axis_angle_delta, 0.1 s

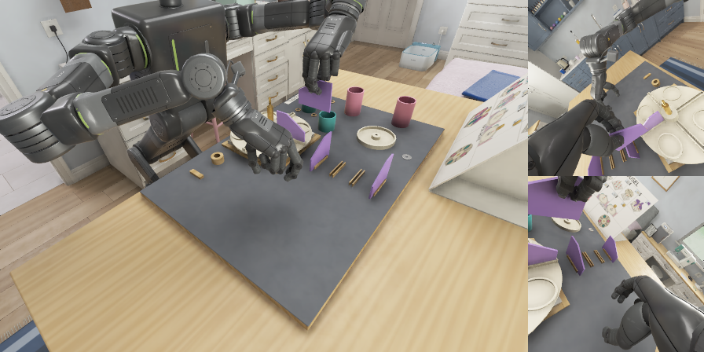R 552 -164 970, 0 -1 -100, 91 42 0, 50, tips 15 14 124, 24 79 125, 6 80 125, -10 40 66, -21 39 59. L 529 26 1073, 1 0 -100, 0 100 0, 0, tips 15 -40 124, 24 -55 125, 6 -54 126, -10 -41 57, -22 -40 52. Base. Camera 839 -500 1341, -51 55 -66, 76 65 -5

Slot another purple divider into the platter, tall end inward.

right position: 0.0 0.0 0.0; gripper: 5.1; thumb: 0.0 -0.1 0.1; index: 0.0 0.0 0.0; middle: 0.0 0.0 0.0; ring: 0.0 0.0 0.0; little: 0.0 0.0 0.0
left position: -2.8 0.7 0.3; rotation: 0.01 0.02 -1.00 22.9; thumb: 0.2 -1.6 -0.6; index: -0.2 0.6 -0.2; middle: -0.1 0.7 -0.3; ring: 0.0 -0.1 -0.1; little: 0.0 0.0 0.0
base: 0.0 0.0 0.0
